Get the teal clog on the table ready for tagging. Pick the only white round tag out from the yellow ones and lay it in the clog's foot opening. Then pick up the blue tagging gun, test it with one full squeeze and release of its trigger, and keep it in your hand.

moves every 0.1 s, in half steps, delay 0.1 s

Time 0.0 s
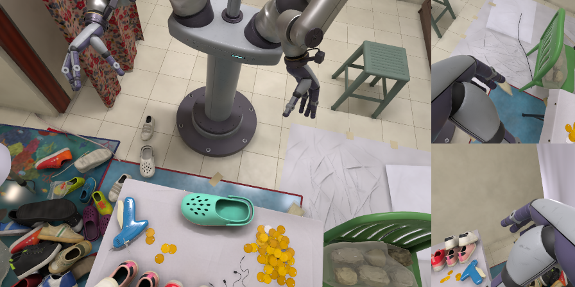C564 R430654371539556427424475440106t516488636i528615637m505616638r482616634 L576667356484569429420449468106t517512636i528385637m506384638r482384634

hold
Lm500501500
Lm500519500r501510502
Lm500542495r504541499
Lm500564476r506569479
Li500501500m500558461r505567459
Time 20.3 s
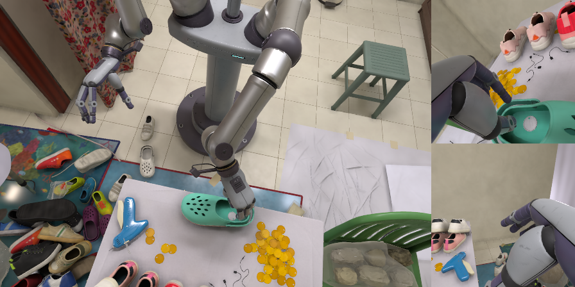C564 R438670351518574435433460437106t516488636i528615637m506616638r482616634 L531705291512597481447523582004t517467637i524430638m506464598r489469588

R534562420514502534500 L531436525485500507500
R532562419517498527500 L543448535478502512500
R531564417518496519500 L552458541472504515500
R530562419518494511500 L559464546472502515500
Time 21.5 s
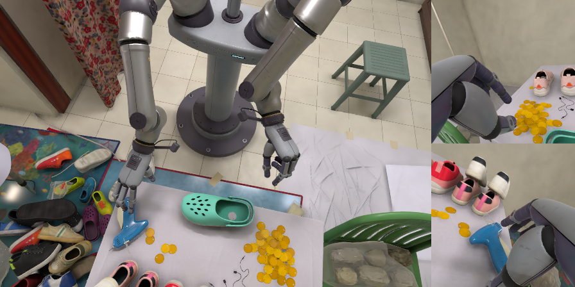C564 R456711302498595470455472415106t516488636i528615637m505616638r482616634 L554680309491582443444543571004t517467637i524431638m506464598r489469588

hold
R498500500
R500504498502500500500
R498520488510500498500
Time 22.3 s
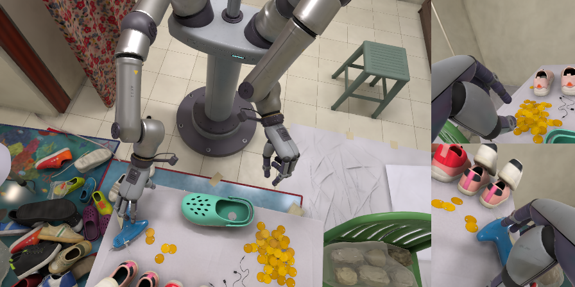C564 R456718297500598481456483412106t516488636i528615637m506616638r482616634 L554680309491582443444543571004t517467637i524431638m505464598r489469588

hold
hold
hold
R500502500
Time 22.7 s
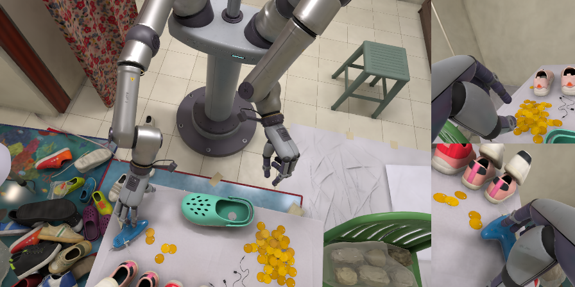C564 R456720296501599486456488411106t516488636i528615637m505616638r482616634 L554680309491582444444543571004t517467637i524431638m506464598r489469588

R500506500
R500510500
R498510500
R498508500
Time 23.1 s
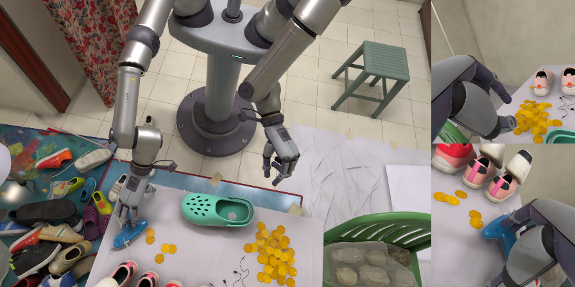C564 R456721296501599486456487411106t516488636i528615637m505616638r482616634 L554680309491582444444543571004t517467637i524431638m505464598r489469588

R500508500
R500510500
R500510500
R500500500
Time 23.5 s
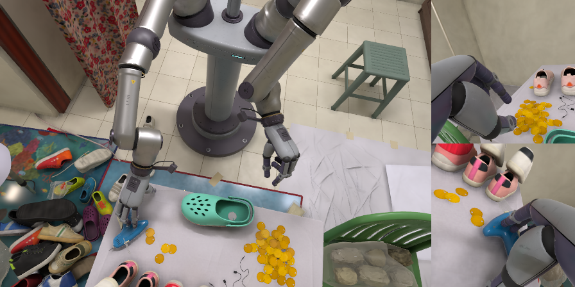C564 R456723296501599485456487411106t516488636i528615637m505616638r482616634 L554680309491582444444543571004t517467637i524431638m506464598r489469588

hold
hold
hold
hold
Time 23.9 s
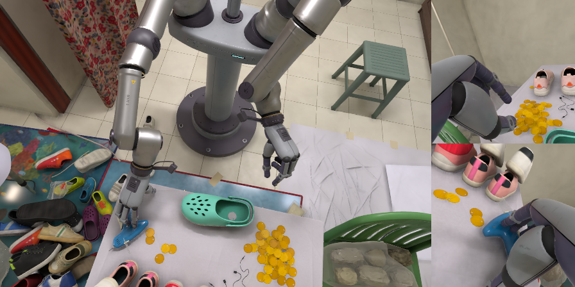C564 R456723296501599485456487411106t516488636i528615637m506616638r482616634 L554680309491582444444543571004t517467637i524431638m505464598r489469588

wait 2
R502502502
R502506502
R501506504
R501508508
R505506515
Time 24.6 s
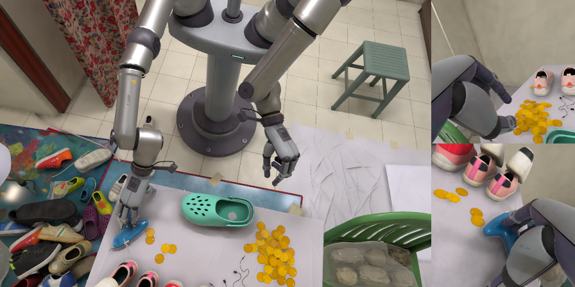C564 R456723296500599485456487411106t516488636i528615637m506617637r482616634 L554680309491582444444543571004t517467637i524431638m506464598r489469588

R509506525m500497501
R511504537m500495501
R514506542m500494501
R517506548m500493502
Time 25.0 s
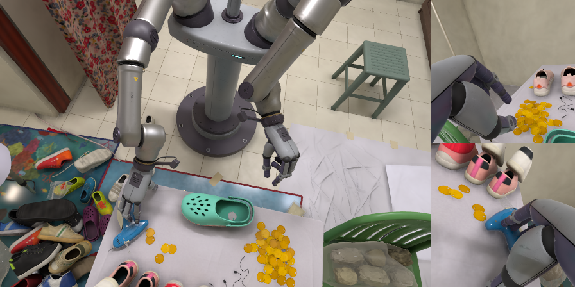C564 R457724300500599484457486411106t516488636i528615637m506620637r482616634 L554680309491582444444543571004t517467637i524431638m505464598r489469588

R517508550m500493502
R516508552m500492502
R518510552m500491502
R517510548m500490502
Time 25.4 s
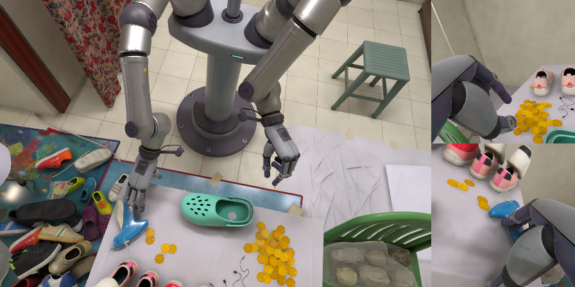C564 R460724310500599484457485411106t516488636i528615637m505620637r482616634 L554680309491582444444543571004t517467637i524431638m506464598r489469588

R512506541m500499500
R510506531m500504499r500496501
R506504521
R505502513
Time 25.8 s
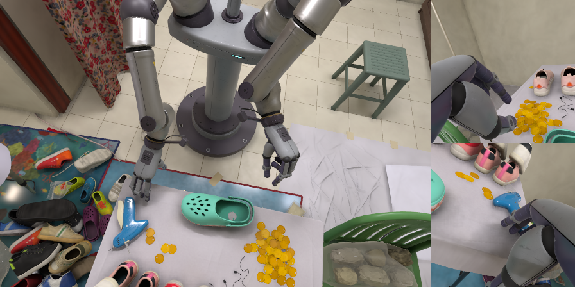C564 R463725318501599485457487411106t516488636i528615637m506613639r482616634 L554680309491582444444543571004t517467637i524431638m506464598r489469588

Rr500501500
Rr500501500
hold
Rt513494498m500508499r499506498
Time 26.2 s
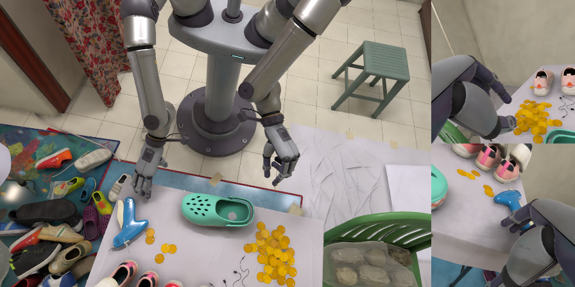C564 R464726320501599485456487411106t516488636i528615637m506615638r482616634 L554680309491582444444543571004t517467637i524431638m506464598r489469588

Rt512484494
Rt512483492m500507499
Rt512488493
Rt511494495r500501500
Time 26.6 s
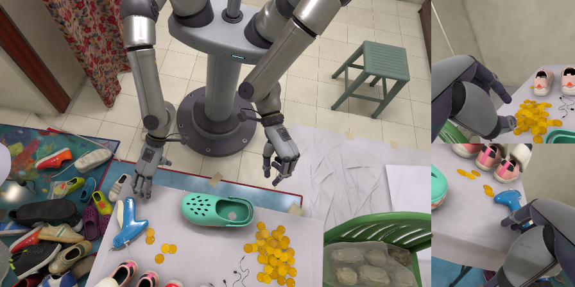C564 R464726320501599486456488411106t529475631i528615637m505623637r482622632 L554680309491582444444543571004t517467637i524431638m506464598r489469588

Rt508498498
Rt507499499
Rt508500498
Rt512499496
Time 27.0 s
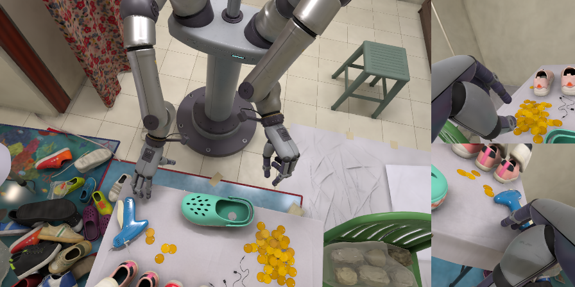C564 R464726320501599486456488411106t541470627i528615637m505624637r482623632 L554680309491582444444543571004t517467637i524431638m505464598r489469588

Rt511497495
Rt508500498
Rt509501498
Rt511501497
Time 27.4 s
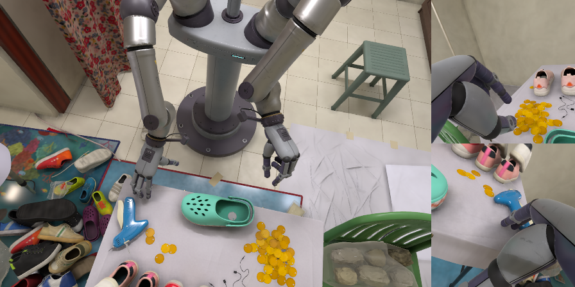C564 R464726320501599486456488411106t555469623i528615637m505624637r482623632 L554680309491582444444543571004t517467637i524431638m506464598r489469588

R500496498t512500495
R496472491496500503500t512499493
R490448481491502506500t512498492
R478454467487502506500t511500494
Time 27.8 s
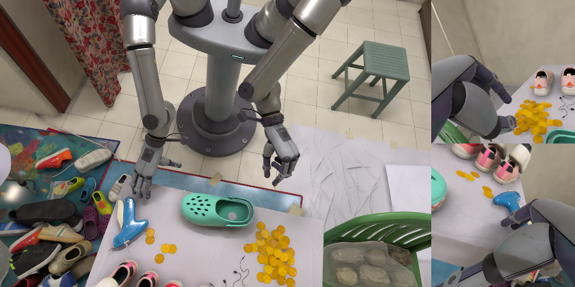C564 R463723319500599485456486411106t569472619i528615637m506624637r482623632 L554680309491582444444543571004t517467637i524431638m506464598r489469588

R461476454485502507500t508501496
R450494448485504507500t509501494
R451504446485504507500t511499491
R449508444485502507500t510500492
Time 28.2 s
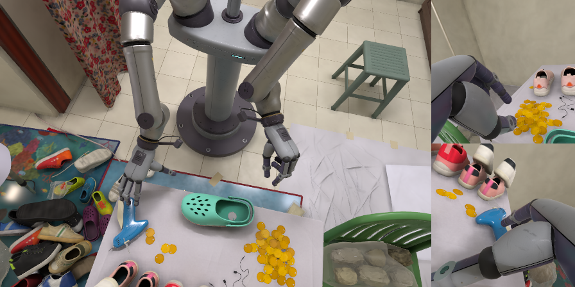C564 R456717310495597475456475414106t582475612i528615637m506624637r482623632 L554680309491582443444543571004t517467637i524431638m506464598r489469588

R449510446485502507500t508501493
R449510444485502507500t510502492
R452510448485502507500t509502493
R467504465t507501493
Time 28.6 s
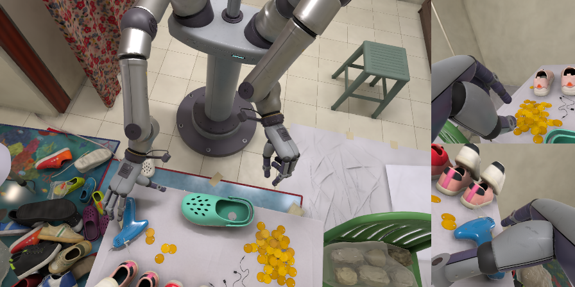C564 R445718298490593465456464418106t596477603i528615637m506624637r482623632 L554680309491582443444543571004t517467637i524431638m506464598r489469588

R487502486t509499489
Rt509499488
R500500498498500500500t508500490
R500500498t508501488
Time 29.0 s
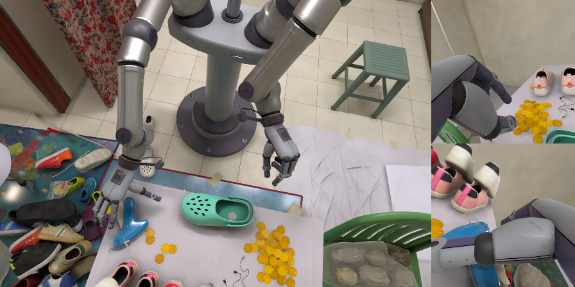C564 R440719293488592461456460419106t608483593i528615637m505624637r482623632 L554680309491582444444543571004t517467637i524431638m506464598r489469588

Rt508502488
Rt507501488
Rt506503490
R500508498t506504490
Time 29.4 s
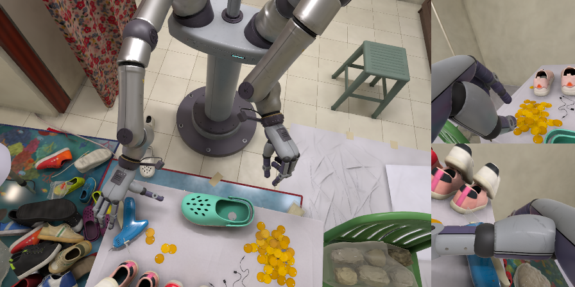C564 R440719293488591461456460420106t618486579i528615637m505624637r482623632 L554680309491582444444543571004t517467637i524431638m505464598r489469588

R499524494t505504491
R499538492t505504491
R499542492498500500500t504504491
R499544494t504504491
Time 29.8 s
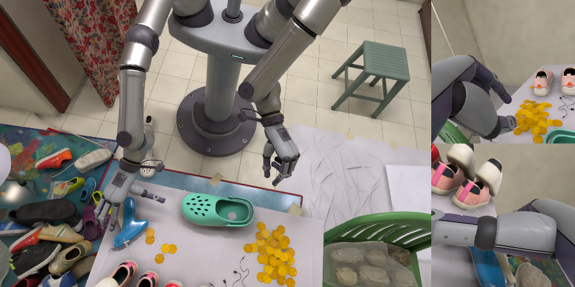C564 R440723292488591461456460420106t625491567i528615637m505624637r482623632 L554680309491582444444543571004t517467637i524431638m506464598r489469588

R499542496t504504491
R502534500
R509518502t503503492
R517504505t503502487
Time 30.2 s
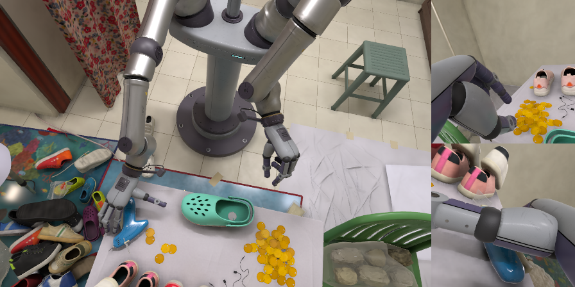C564 R440732291488591460456459420104t631499557i528615637m506624637r482623632 L554680309491582444444543571004t517467637i524431638m505464598r489469588

R526498509t503502486
R535498514502500500500t502502485
R540498519
R541498523504502499500
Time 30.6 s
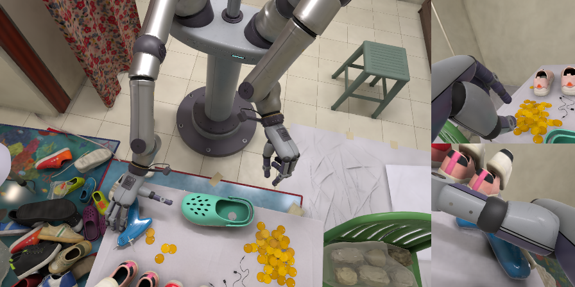C564 R446732293488591460456460420098t635505543i528615637m505624637r482623632 L554680309491582444444543571004t517467637i524431638m506464598r489469588

R539496523
R530498519504500499500
R514500510
R503500504
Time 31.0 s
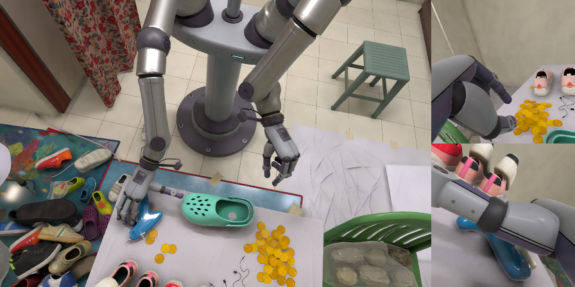C564 R454732298489592462455461419098t635505537i528615637m506624637r482623632 L554680309491582444444543571004t517467637i524431638m506464598r489469588

hold
hold
R502486500503500495500
R502472498507498493500
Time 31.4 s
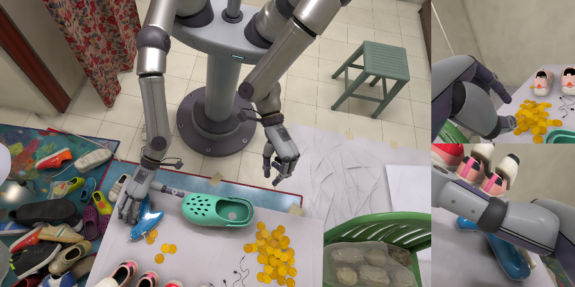C564 R454732298489592463455462419098t635505537i528615637m506624637r482623632 L554680309491582444444543571004t517467637i524431638m505464598r489469588

R500464498506498491500
R506466497506498491500
R530476488506494491500
R555488478506488491500
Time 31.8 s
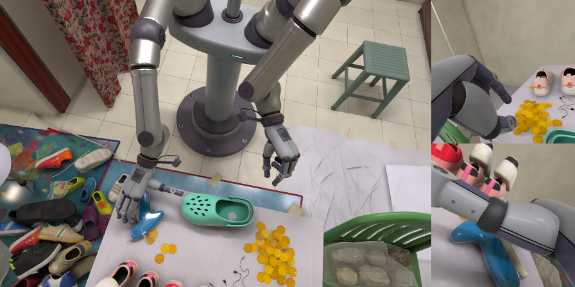C564 R455725298495594467454468417098t635505537i528615637m506624637r482623632 L554680309491582444444543571004t517467637i524431638m506464598r489469588

R566492474508486490500
R568492473508486490500
R568492473506486491500
R565496476506486491500
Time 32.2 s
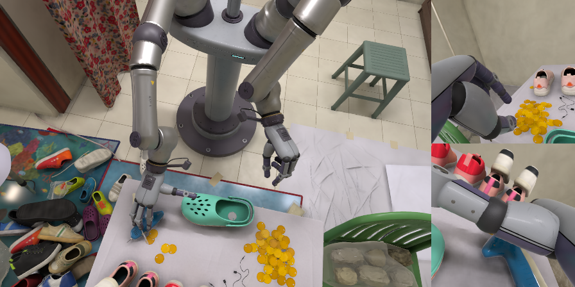C564 R469723293503596473460477411098t635505537i528615637m506624637r482623632 L554680309491582444444543571004t517467637i524431638m506464598r489469588

R549508481
R526522489
R511530496
R502528500
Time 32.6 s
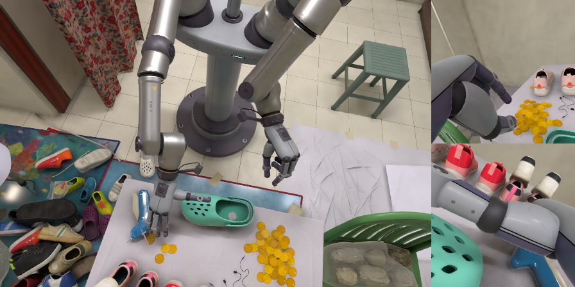C564 R479724290508597477464481409098t635505537i528615637m506624637r482623632 L554680309491582444444543571004t517467637i524431638m505464598r489469588

R498518509
R497508517
R495502529500502500500
R495502540500504500500
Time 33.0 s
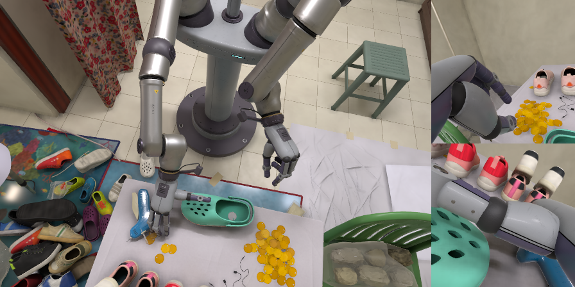C564 R479728291509597476464480409098t635505537i528615637m505624637r482623632 L554680309491582444444543571004t517467637i524431638m505464598r489469588

R492500546500506500500
R491502550502508500500
R491500548502510500500
R493496540502510502500
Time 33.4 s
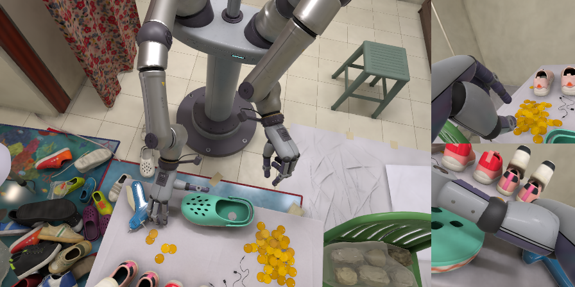C564 R478729301509597475461480410098t635505537i528615637m505624637r482623632 L554680309491582444444543571004t517467637i524431638m506464598r489469588

R497474519502508502500
R498452500504508499500
R473456497508516497500
R445472502509526496500
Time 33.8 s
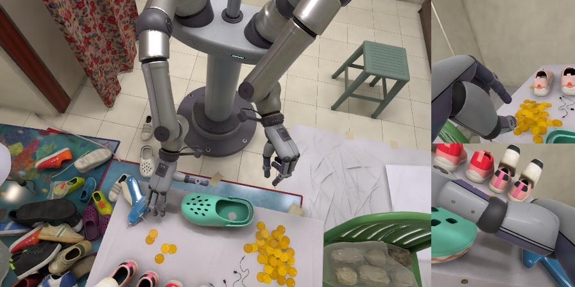C564 R476722305507597476454482413098t635505537i528615637m506624637r482623632 L554680309491582444444543571004t517467637i524431638m505464598r489469588

R434480506509530496500
R434480506509530496500
R430480505509530496500
R434480504509528494500
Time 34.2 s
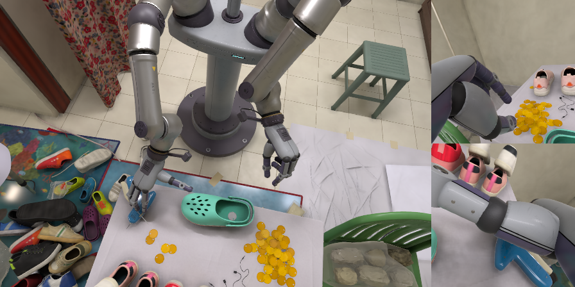C564 R464718306506598481437489423098t635505537i528615637m505624637r482623632 L554680309491582444444543571004t517467637i524431638m505464598r489469588

R432480504508530497500
R438482503508528497500
R464490503506516497500
hold
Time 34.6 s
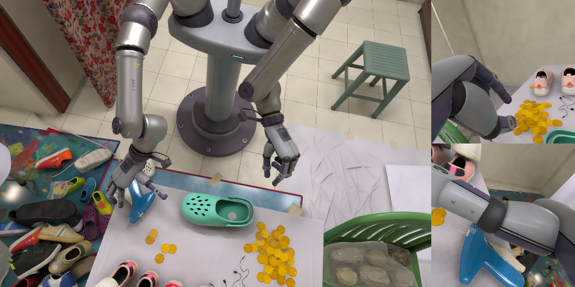C564 R449714307505599486421496438098t635505537i528615637m506624637r482623632 L554680309491582444444543571004t517467637i524431638m505464598r489469588

hold
R500500500
Rt496493518m500492501r501493502
Rt478483552
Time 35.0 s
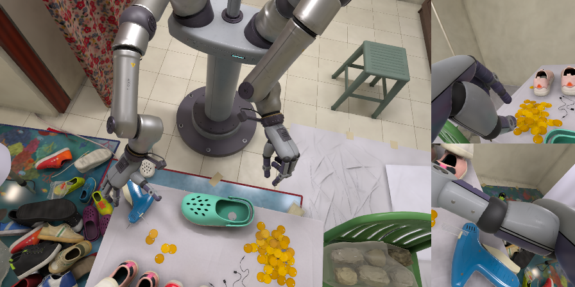C564 R448713307506599487420497440098t635505538i528615637m505624637r482623632 L554680309491582444444543571004t517467637i524431638m505464598r489469588

Rt450479574
Rt420486571
Rt405500546
hold
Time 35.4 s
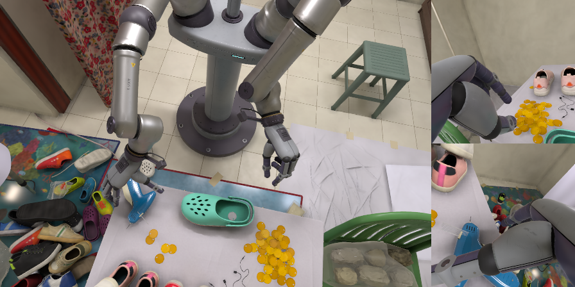C564 R448713307506599487420496440106t568481624i528615637m505616638r482616634 L554680309491582444444543571004t517467637i524431638m506464598r489469588

hold
Rt490503501
hold
R500502498t499509502i500497501m500497500r500497500
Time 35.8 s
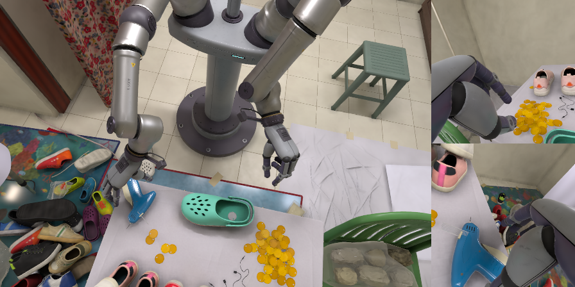C564 R448713307506599487420496440106t517487635i528615637m505616638r482616634 L554680309491582444444543571004t517467637i524431638m506464598r489469588

R498518490t500514501i499492501m500491500r501492500
R497536482502502498500t500512501i499489501m500488500r501488500
R497548486t500503500i499489500m500488500r501488500
R499546494t500503500i500496500m500495500r500495500
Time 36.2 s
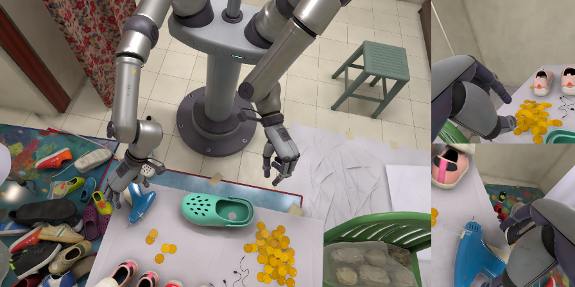C564 R447718305507599488420498441088t517501637i527605639m505606638r483606634 L554680309491582444444543571004t517467637i524431638m505464598r489469588

R500530498i500497500m500496500r500496500
Rt500501500i500501500m500499500
Rt500510500i500494500m500496499
Rt500501500i500498500m500499500
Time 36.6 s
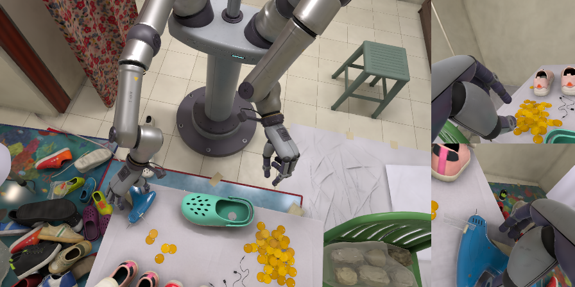C564 R447723305506599487420498441083t517502637i527602639m506601638r484601634 L554680309491582444444543571004t517467637i524431638m506464598r489469588

Rt500506500i500498500m500497500
R500504500t500498500i500502500m500500501
R500510500t500497499i500501499m500501500
R500512500m500501500
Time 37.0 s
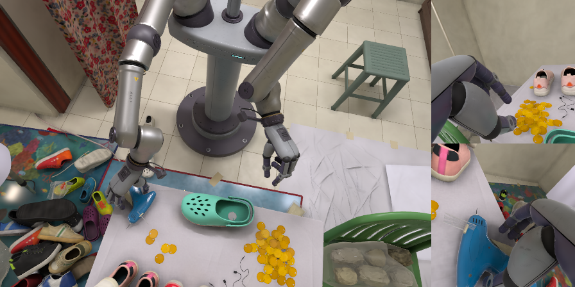C564 R447724305506599487420498441076t517507637i527600639m505599638r484600634 L554680309491582444444543571004t517467637i524431638m506464598r489469588

R500510500
R500508498t500499500
R500510498
R500512500
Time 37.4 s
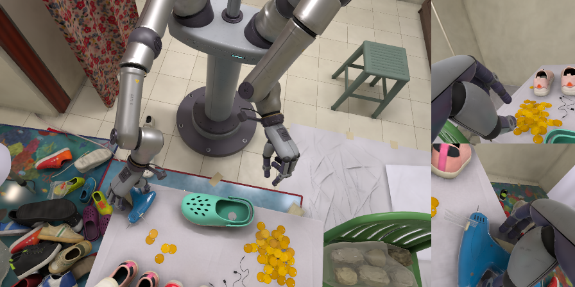C564 R447726304506599487420497441080t517503636i527600638m506599638r484600634 L554680309491582444444543571004t517467637i524431638m506464598r489469588

R500500502m500501500
hold
hold
hold
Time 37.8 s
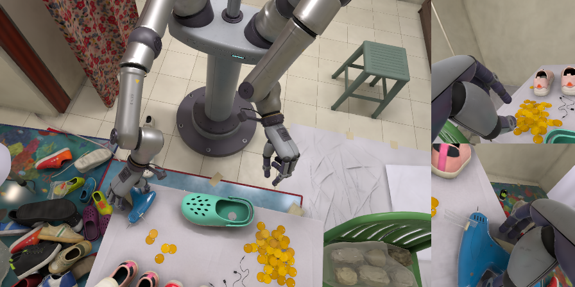C564 R447726304506599487420498441080t517503637i527600638m506600638r484600634 L554680309491582444444543571004t517467637i524431638m506464598r489469588

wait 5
R502498502t500506500i499493500m500495500r500495500
R502494502502500498500
Rt500506500i499493500m500495500r500495500
R500496500t500505500i499494500m500495500r500495500
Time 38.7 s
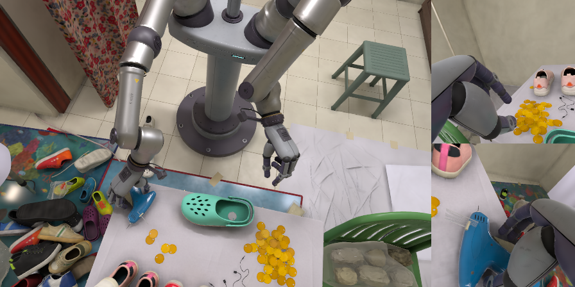C564 R447725305507599488420499441070t517508637i526594638m505595638r484596634 L554680309491582444444543571004t517467637i524431638m506464598r489469588

Rt500505500i499494500m500495500r500495500
Rt500505500i499495500m500495500r500495500
Rt500504500i500495500m500495500r500495500
Rt500504500i500495500m500495500r500495500
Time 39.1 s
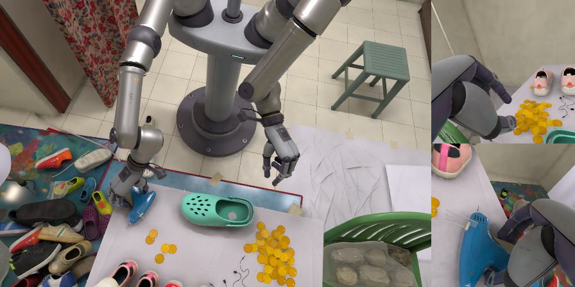C564 R447725305507599488420499441058t517514637i526587638m506590638r485590634 L554680309491582444444543571004t517467637i524431638m506464598r489469588

Rt500504500i500496500m500495500r500495500
Rt500504500i500496500m500495500r500495500
Rt500499500i500496500m500499500r500495500
Rt499500500i500501500r501494500
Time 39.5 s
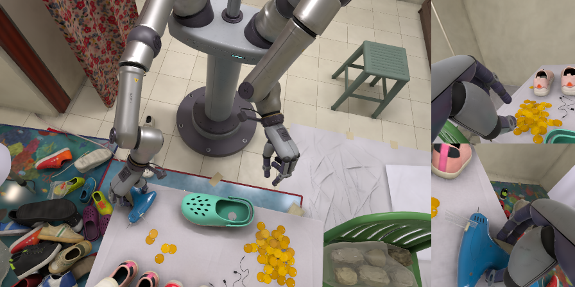C564 R447725305507599488420499441050t517517637i525582638m506585638r485584634 L554680309491582444444543571004t517467637i524431638m505464598r489469588

Rt500505500i500499500m500499500
Rt500507500i500498500m500498500r500499500
Rr500498499
Rt500507499m500498499
hold
Ri500497499r500498500
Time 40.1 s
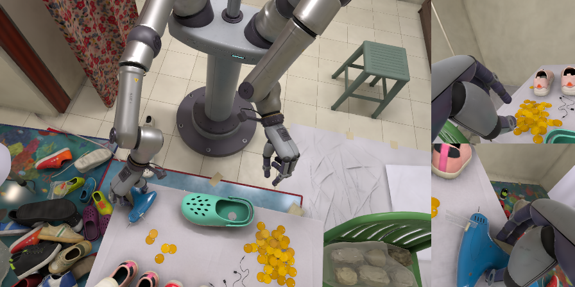C564 R447725305507599488420499441049t517517637i525581638m506584638r485582634 L554680309491582444444543571004t517467637i524431638m506464598r489469588

Rm500498500r500499500
hold
Rt500507500r500498500
R500492500t500508499i500497500m500497499
R500482500
R502466498496502503500r500497499
R504456497492502503500t499508499
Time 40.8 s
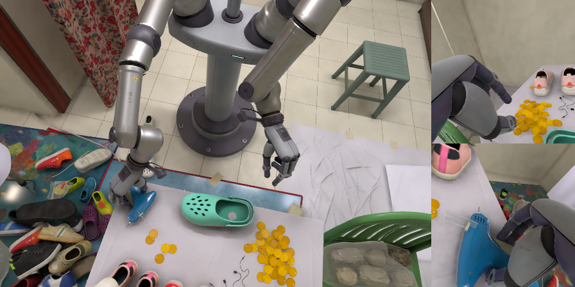C564 R447723305507599488420499441048t517518637i525581638m505584638r485582634 L554680309491582444444543571004t517467637i524431638m505464598r489469588

R508460497485500507500
R507472495477502510500
R511478494476502511500
R513480494476502511500
